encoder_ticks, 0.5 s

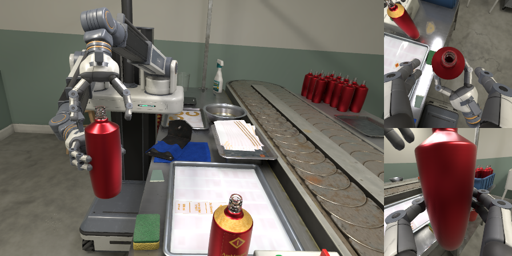R joints -10 79 149 106 -37 -20, 772 102 210, 70 72 1, 72 -70 1, 72, tips 0 -44 145, 12 45 147, -12 45 146. L joints -11 109 190 -14 -78 115, 749 96 314, 54 14 -83, 25 -97 0, 105, tips 0 62 146, 12 -61 147, -12 -60 147. Torso joints 552. Camera 1325 284 529, -92 5 -38, 3 100 7
1934,2944,149,3252,1623,1822,72,0,-44,145,12,45,147,-12,45,146,1924,3287,190,1886,1158,3351,105,0,62,146,12,-61,147,-12,-60,147,552

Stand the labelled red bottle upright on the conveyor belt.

1934,2945,149,3250,1623,1824,57,0,-11,138,12,15,142,-12,15,141,1976,3290,222,1900,1248,3331,108,0,63,146,12,-62,147,-12,-62,147,552
